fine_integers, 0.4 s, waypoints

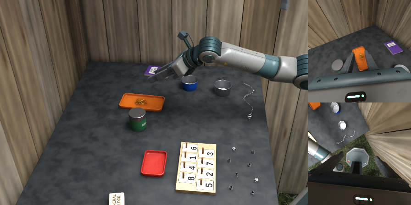R 442 16 1203, 0 0 -100, 0 -100 0, 128. L 708 457 971, 75 25 -61, 32 -95 0, 40. Camera -200 1290 1766, 59 -54 -60, -69 -72 -4
44216,1551,120256,31395,3,-18,12800,70821,45739,97128,-26576,-4370,-13187,3987

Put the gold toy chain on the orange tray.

done
